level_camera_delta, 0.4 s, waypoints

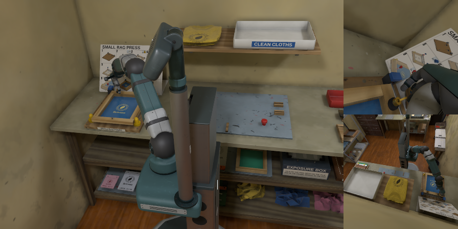R -397 908 1618, 0 100 7, -43 -6 90, 47, tips 15 4 123, 15 89 124, 6 44 75. Base. Camera 1004, -4 57 82, 100 7 0

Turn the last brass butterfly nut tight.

R500501488500503503499t500500500i501500501m500500501 B500500500
